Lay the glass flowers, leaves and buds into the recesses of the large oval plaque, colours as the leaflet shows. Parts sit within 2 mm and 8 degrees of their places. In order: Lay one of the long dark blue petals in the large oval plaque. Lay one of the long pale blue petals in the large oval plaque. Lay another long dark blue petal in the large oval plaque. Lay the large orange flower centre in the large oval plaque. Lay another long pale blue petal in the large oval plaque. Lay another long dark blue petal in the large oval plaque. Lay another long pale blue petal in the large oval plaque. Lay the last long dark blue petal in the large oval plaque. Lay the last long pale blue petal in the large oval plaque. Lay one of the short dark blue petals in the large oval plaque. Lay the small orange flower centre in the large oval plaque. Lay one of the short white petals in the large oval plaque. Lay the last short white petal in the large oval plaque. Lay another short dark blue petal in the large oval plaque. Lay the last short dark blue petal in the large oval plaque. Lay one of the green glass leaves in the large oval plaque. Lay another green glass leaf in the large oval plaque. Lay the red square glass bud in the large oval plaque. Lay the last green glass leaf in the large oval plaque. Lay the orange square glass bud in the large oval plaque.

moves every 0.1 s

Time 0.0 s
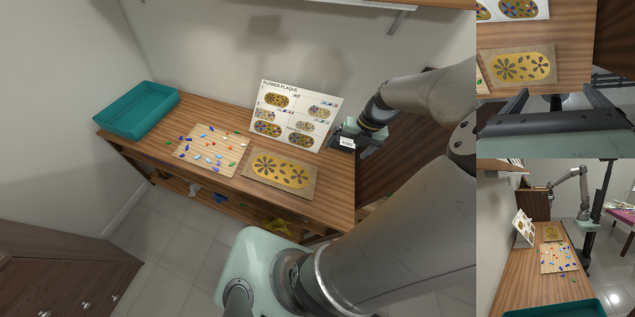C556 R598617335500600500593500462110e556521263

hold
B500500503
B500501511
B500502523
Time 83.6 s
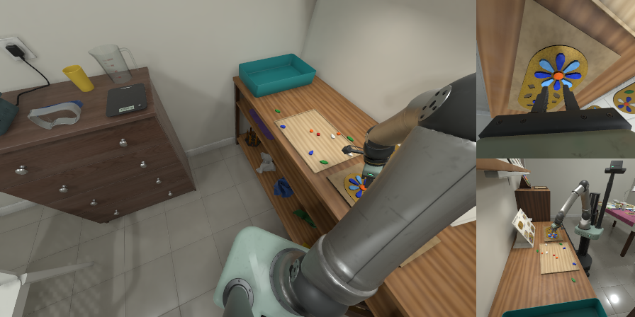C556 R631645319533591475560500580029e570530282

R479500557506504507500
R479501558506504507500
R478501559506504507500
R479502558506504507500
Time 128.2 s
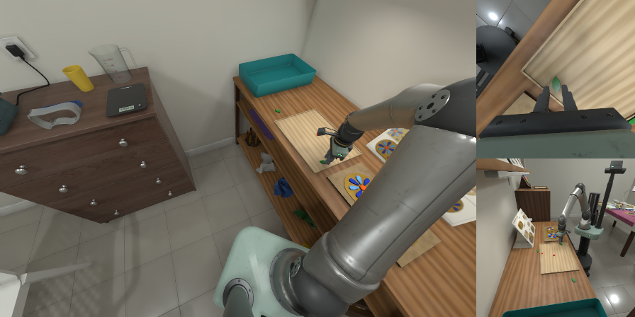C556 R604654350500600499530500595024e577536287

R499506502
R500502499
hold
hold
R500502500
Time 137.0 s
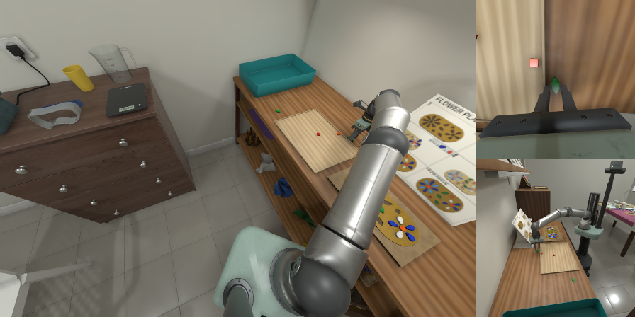C556 R652658388500600500587500550022e600585316

hold
hold
R501508500499500499497
hold
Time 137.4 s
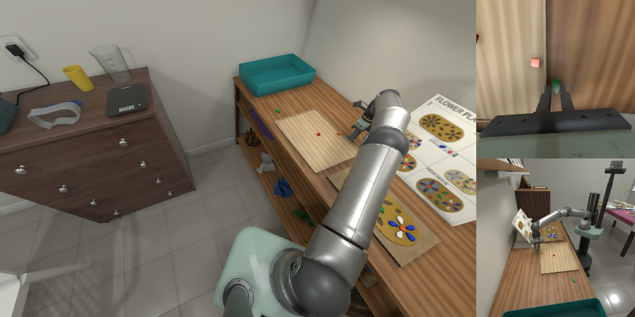C556 R652658388500600500587500550017e600585316

R501508500500500500497
hold
R501508500499500499497
hold
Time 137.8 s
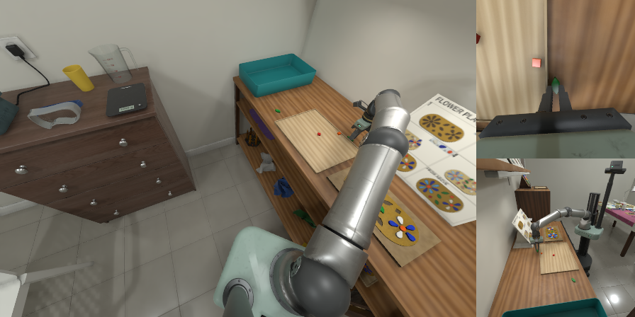C556 R652658388500600500587500550011e600585316

R501508500500500499497
hold
R500508499499500500497
hold
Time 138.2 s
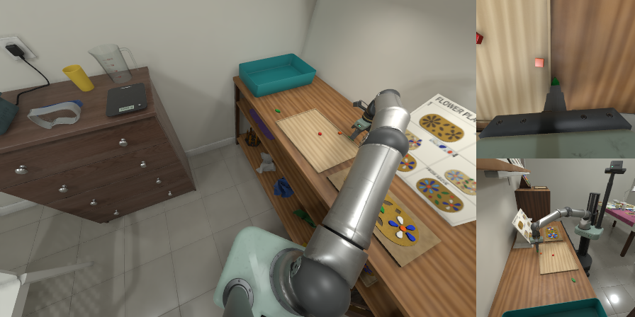C556 R652658388500600500586500550000e600585316

hold
hold
hold
R500508499500501500521
hold
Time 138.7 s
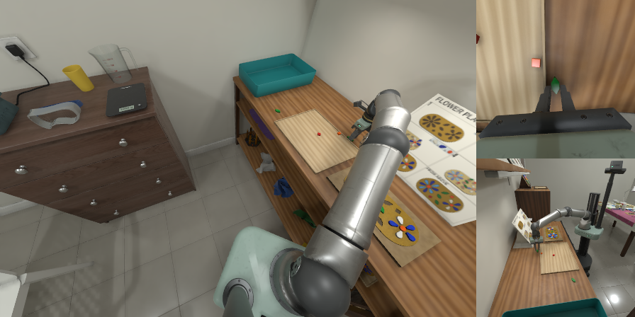C556 R652658388499600501587500550021e600585316

hold
R501508500
R501503500
R501494500
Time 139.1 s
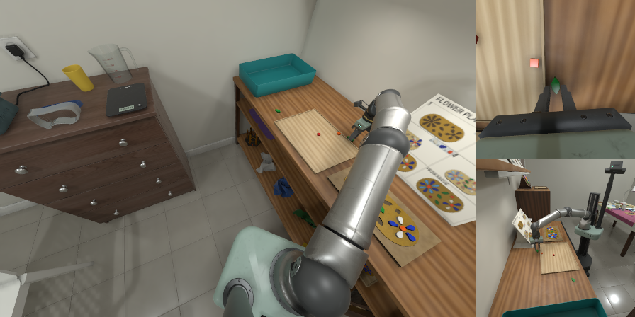C556 R652658388499600500587501549021e600585315

R500489500
hold
hold
R501501500
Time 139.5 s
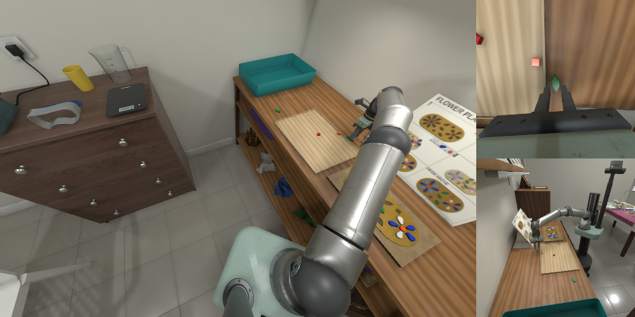C556 R652655388500600500587500549021e600583315

hold
hold
R500498500500499500500
R501497500
R501499500
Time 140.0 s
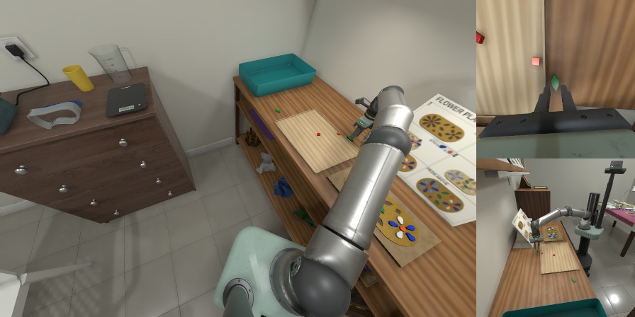C556 R652654388500600500586500550021e600584315

R500503500
hold
R500501501
hold
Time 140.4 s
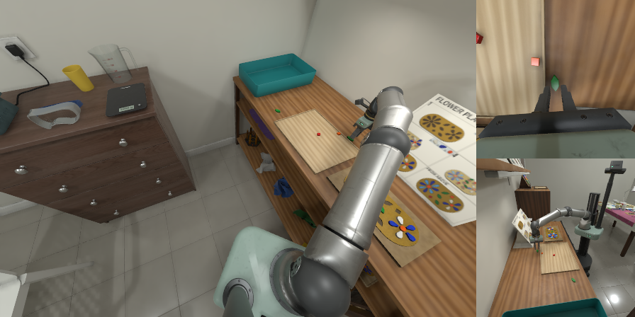C556 R652655388500600500586500550021e600584315

hold
R500502500
R500505500
R500510500
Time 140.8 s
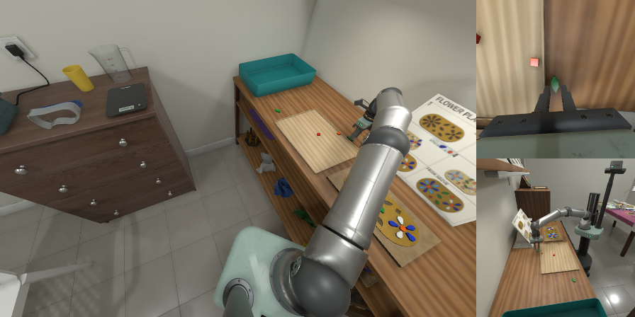C556 R652657388500600500586500550021e600585315

R499513500
R499510500
hold
hold
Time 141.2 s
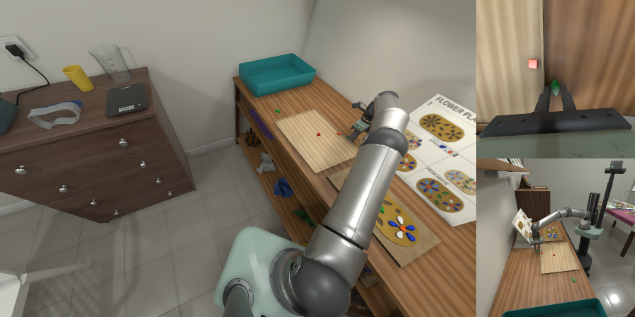C556 R652660388500600500586500550021e600586316

R500500500500500500497
hold
R501500500500500500497
hold
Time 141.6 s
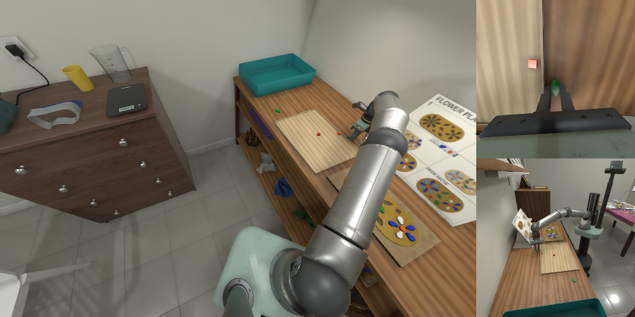C556 R652660388500600500586500550017e600586316

R500500500500500500497
hold
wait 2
R500490500
R500480499
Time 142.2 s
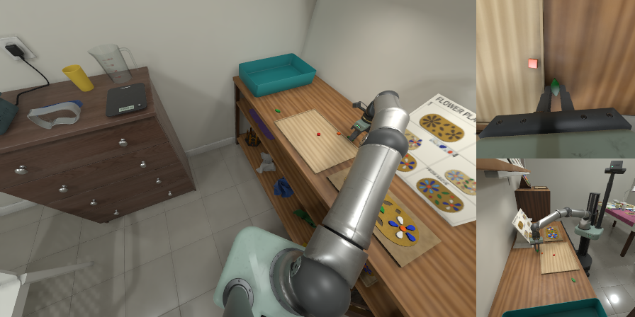C556 R652659388500600500586500550016e600585315

R499478492500501500500
R497482482500503500500
R495485469500505500500
R493487457499507500500
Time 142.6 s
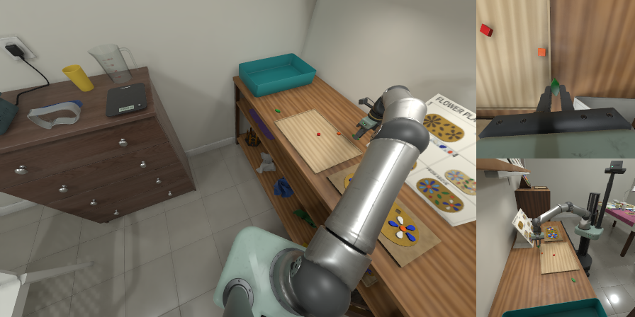C556 R651650380500600501588500547016e598571310

R492489448499508500500
R491491444500508500500
R491493443500508500500
R491495444499509500500
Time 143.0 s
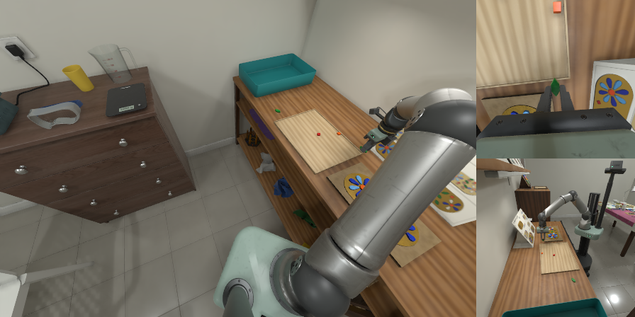C556 R648646359501600501593499537016e592549295

R490497444499509501500
R491498443500508501500
R491498443500508500500
R491499443499509500500
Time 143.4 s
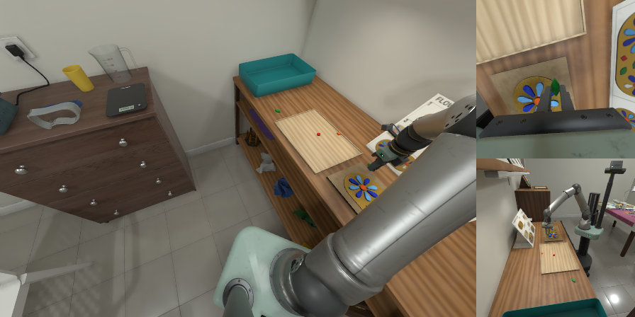C556 R644645334500600501597499524016e586536281

R491500443499509501500
R491502443499508501500
R490503444499508500500
R491505445500509500500
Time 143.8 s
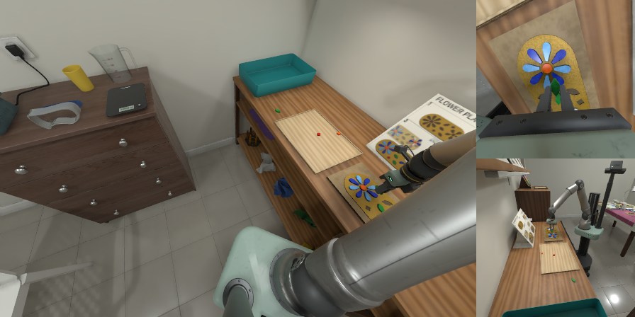C556 R639646306500600500600500509016e580528269

R492507448500508500500
R493509453499507500500
R494512465499505501500
R496514477500503501500
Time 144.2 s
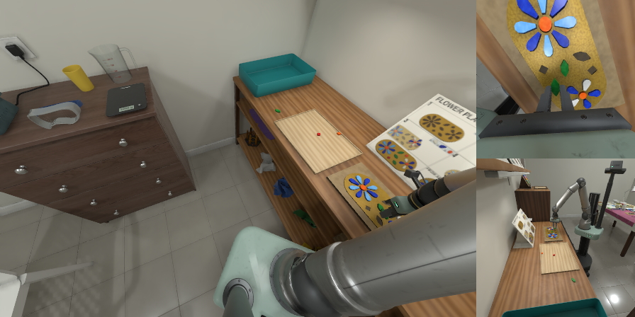C556 R636650286500600500600500499016e578526261

R499512489500502500500
R500508497
R500505500
R500503500
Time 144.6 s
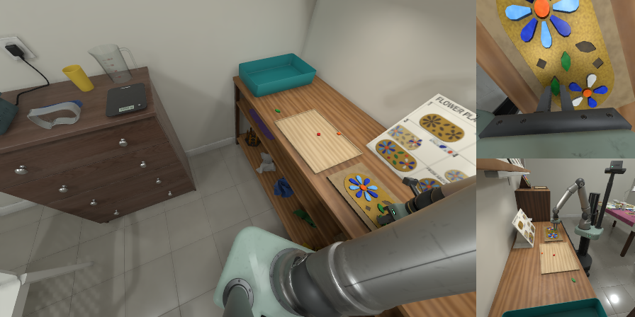C556 R635654283500600500600500497016e580526262

hold
hold
hold
R500502501
R500505501
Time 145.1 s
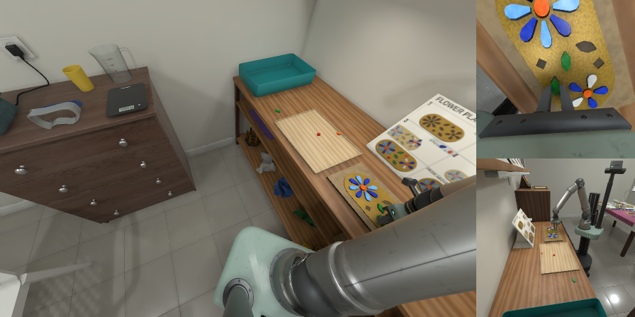C556 R635654283500600500600500497016e580527262

R500506501
R500506500
hold
hold
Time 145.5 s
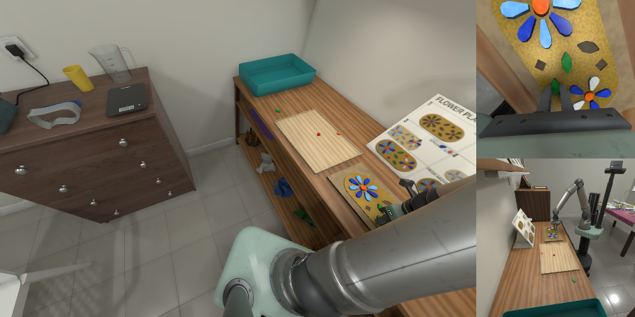C556 R635657283500600500600500497016e582527263

hold
R500500500500500500506
hold
hold
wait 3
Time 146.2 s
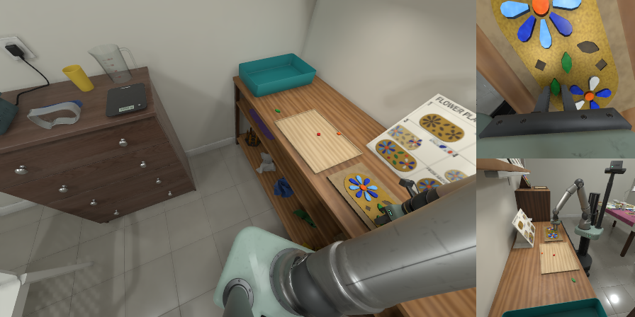C556 R635657283500600500600500497022e582527263

R500495500
R500489501500501500503
R498485509
R495485520
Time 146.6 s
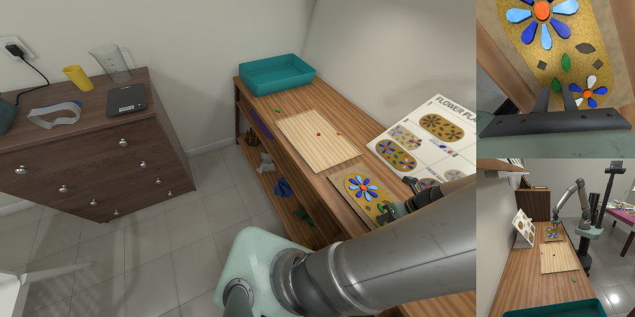C556 R635653285500600500600500496025e579526262

R492486535500502500500
R490488547500503500500e491501518
R488491555500503500500
R486494559500503500500
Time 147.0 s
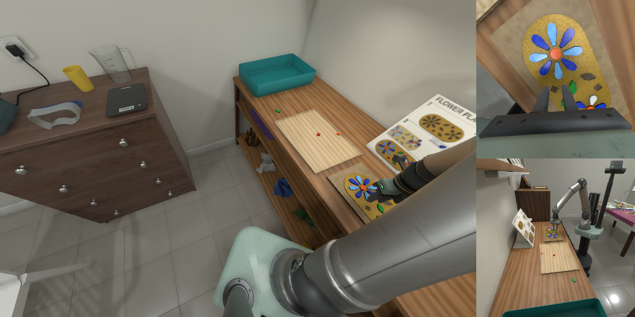C556 R631647304500600500600500493025e575527268

R487496560500503500500
R487497561500503500500
R486498560500503500500
R486499560501503500500
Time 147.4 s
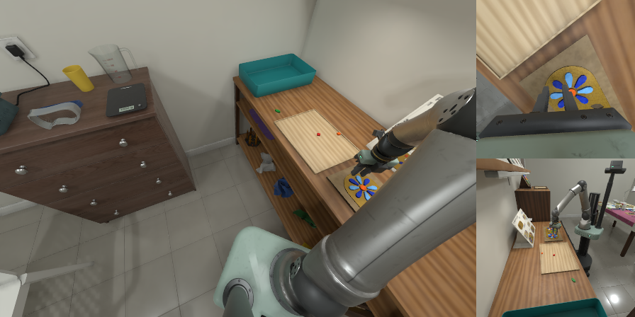C556 R625646331500600499599500488025e574531281

R487500560501503500500
R487501560500502500500
R487503560500502500500
R487504560501503500500
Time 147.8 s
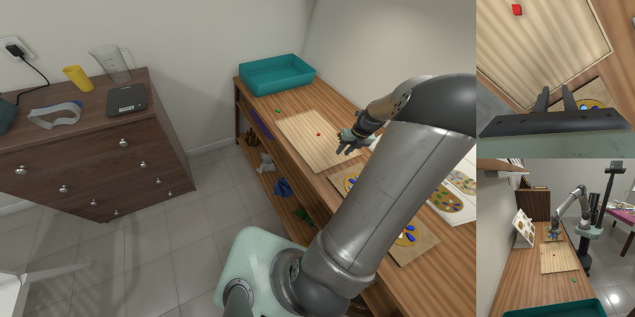C556 R619646358500600499599500484025e574540295

R487505560501503500500
R486506559501503500500
R487509556501503500500
R489512550500503500500
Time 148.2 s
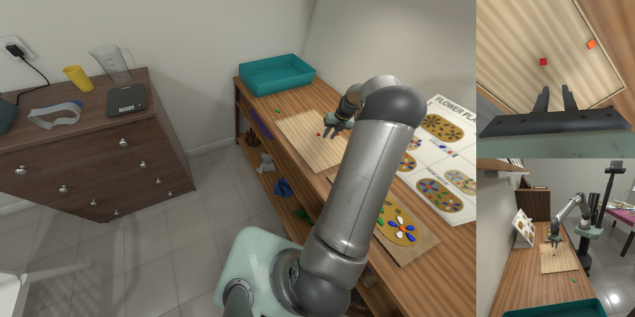C556 R613649384500600500598500479025e574554311

R492514537
R495514523501501500500
R498510511
R500506503
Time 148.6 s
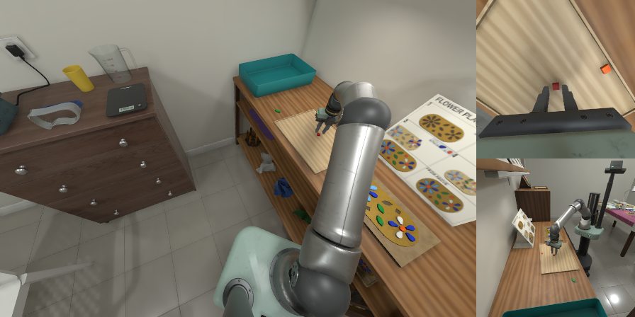C556 R610655395500600500597500477025e574565318

R500503500
hold
hold
hold
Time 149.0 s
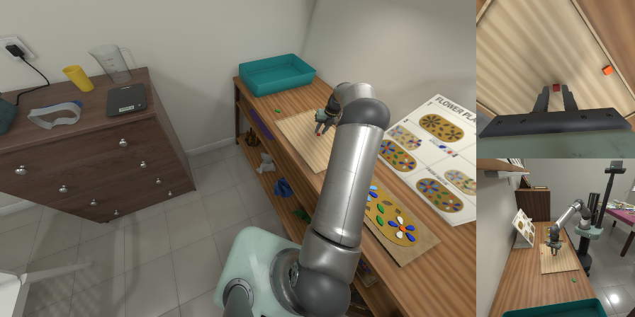C556 R610655395500600500597500477025e574565319

R501505499500499500500
R501510498500498500496
R501508499
R500502500500499500496
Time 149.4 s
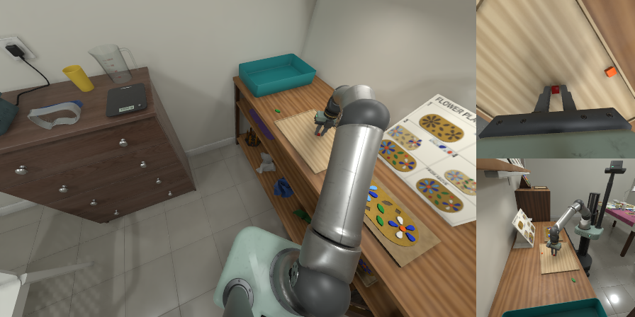C556 R610658395500600500598500479021e575566319

hold
R500500500500500500496
hold
R500500500500500500496
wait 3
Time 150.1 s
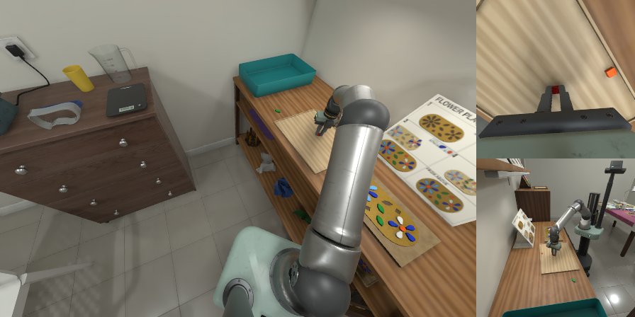C556 R610658395500600500598500479014e575566319

R500494500
R501487498
R502483491500501500500
R504483481500502500500
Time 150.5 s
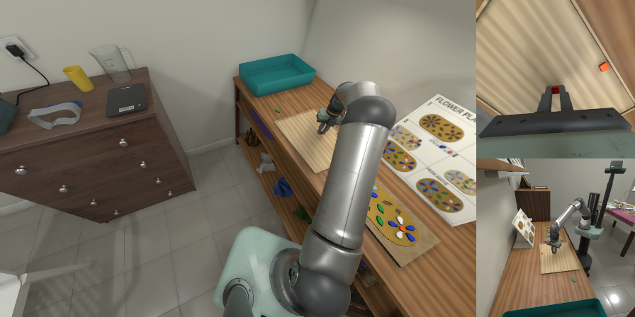C556 R611653392500600500598500478014e574562317

R507484466500504500500
R509486452499505500500
R510489444499506500500
R511492442500506500500
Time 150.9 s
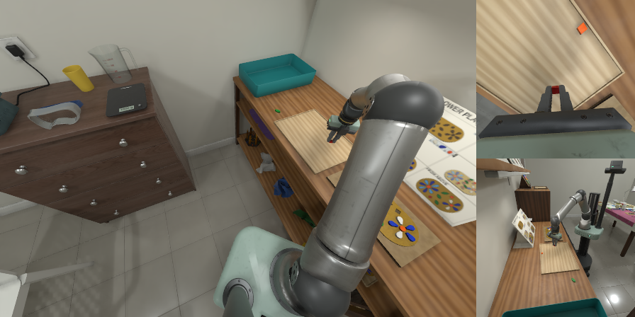C556 R614648374500600500596500471014e573547305

R512494441500506500500
R512495440499507500500
R512497441499507501500
R512498441499506500500
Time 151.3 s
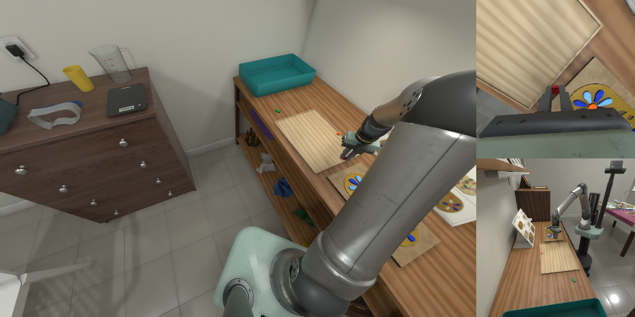C556 R620645348500600500592500462014e573535289

R512499440499506500500
R511501440500506500500
R512503440500506500500
R512504441499507500500
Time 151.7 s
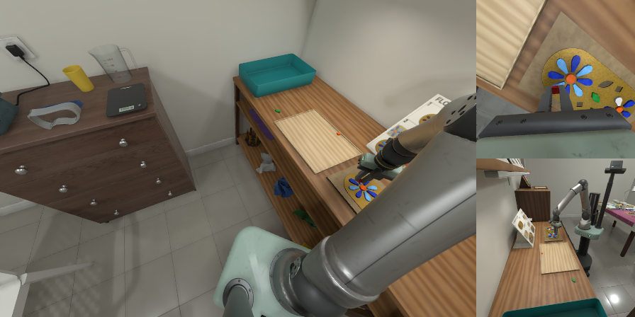C556 R626646318500600501588500452014e572528276

R511507444499506500500
R510510450500505500500
R507513462500504500500
R505514475499503500500
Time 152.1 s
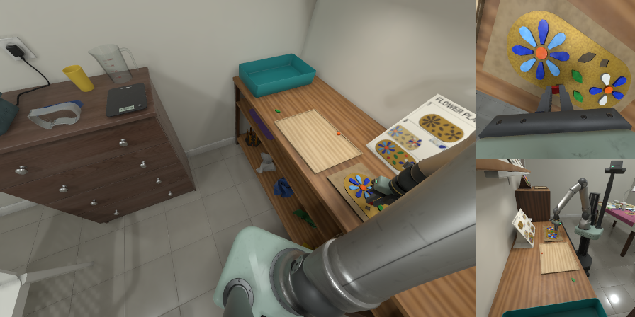C556 R629650299500600501584500446014e574526269

R503512488
R501508497
R500505500
R500503500e500502504
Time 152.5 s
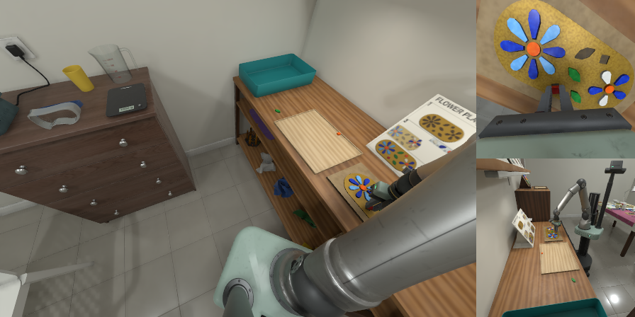C556 R630654296500600500584500445014e576527270

Re499501503
hold
hold
R500503500
R500505501
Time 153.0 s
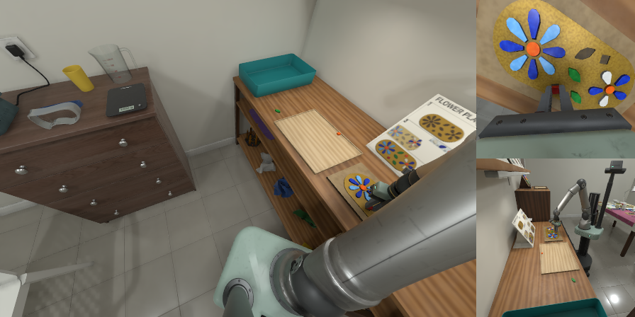C556 R630655296500600500584500445014e576528271

R500506501
R500505500
R500503500
hold
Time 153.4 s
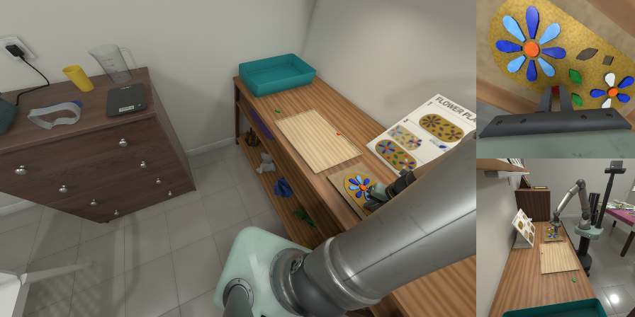C556 R630657296500600500584500445014e578528272

hold
R500500500500500500510
R500500500500500500506
hold
hold
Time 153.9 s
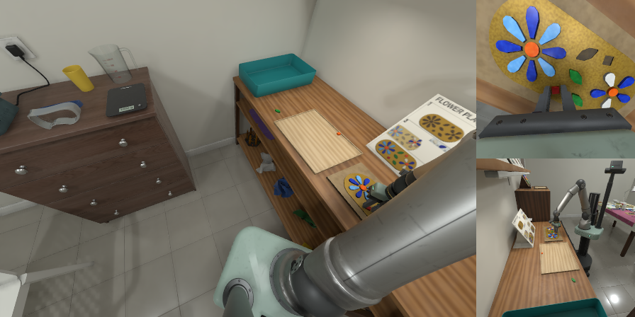C556 R630657296500600500584500445020e578528272

hold
hold
R499495500
R499489501500501500507
R494485506498504502500
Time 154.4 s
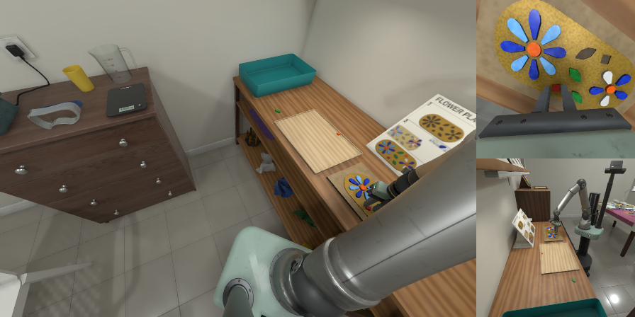C556 R629654297500600499583500444027e576528271

R488484514496508503500
R479485526494514505500
R470488535492520508500
R466491541491522509500
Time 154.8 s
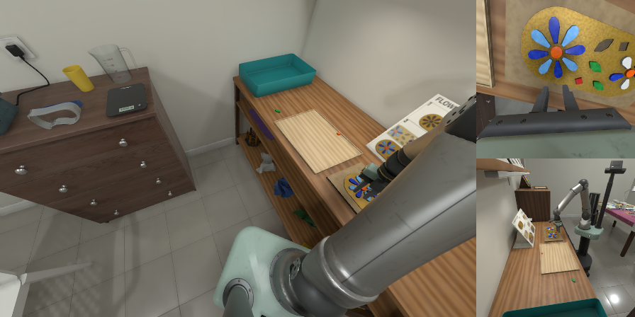C556 R619648309489599490567500426027e571528275

R463493545492521509500
R462495547494520510500
R463497548495520510500
R464498549496519510500
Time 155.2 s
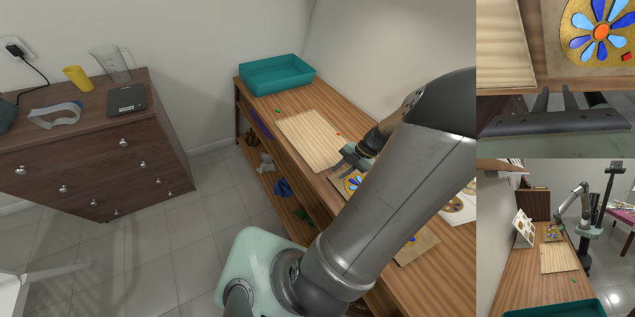C556 R602645330472595487541500409027e569532286

R465498551497518510500
R468498552497518510500
R469499553498517510500
R470500554499517510500
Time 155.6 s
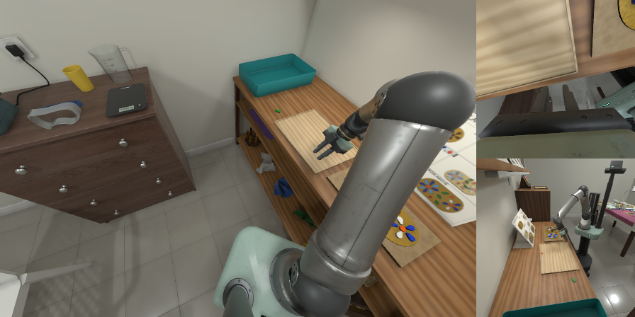C556 R588645353455589492515499401027e569540297

R471500555500517510500
R474501556501516509500
R476501557501516509500
R478501558502516509500e500524523
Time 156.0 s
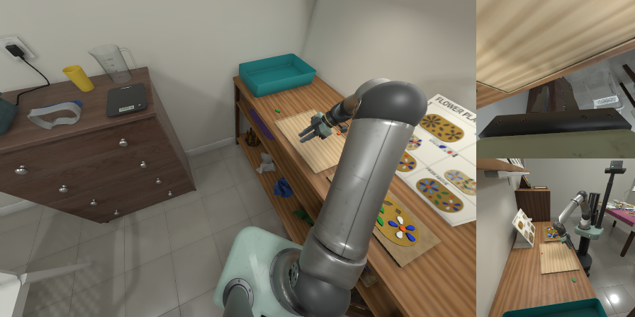C556 R577645375444583503494499400027e570549307

R480502559502516509500
R482502559503515508500
R485503560504515508500
R486503561504516508500
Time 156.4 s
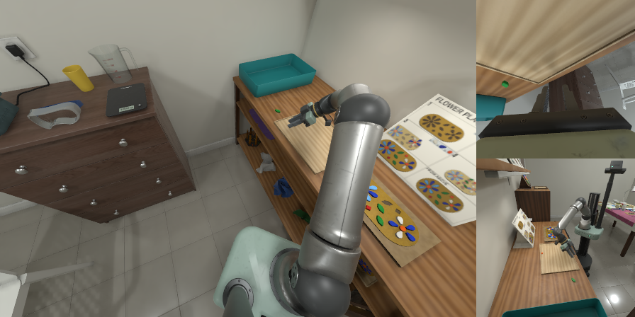C556 R568645401436575518472499404027e571561317

R488504562504516508500
R491505562504516507500
R493506561505515507500
R494507558506514506500
